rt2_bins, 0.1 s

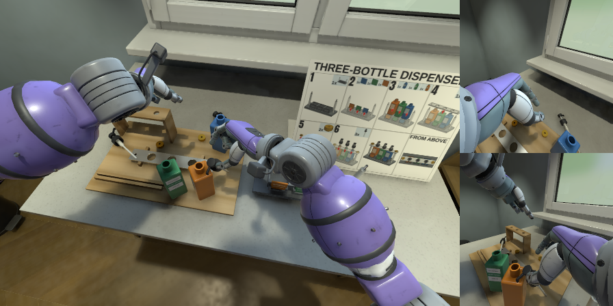R 438 49 168, 3 59 -81, 91 32 27, 29, tips 15 16 124, 15 77 125, 6 43 74, -10 40 66. L 546 158 243, 45 -45 -77, -70 -71 0, 7, tips 15 -31 124, 16 -63 126, 6 -44 74, -10 -40 66. Base. Head 3 54. Camera 148 4 572, 58 3 -81, 5 -100 0

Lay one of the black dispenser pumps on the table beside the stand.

0 128 128 125 128 128 128 178 128 128 128 128 128 128 128 128 128 128 128 128 128 128 128 128 128 128 237 128 128 128 128 128 128 128 128 128 128 128 128 128 128 128 128 128
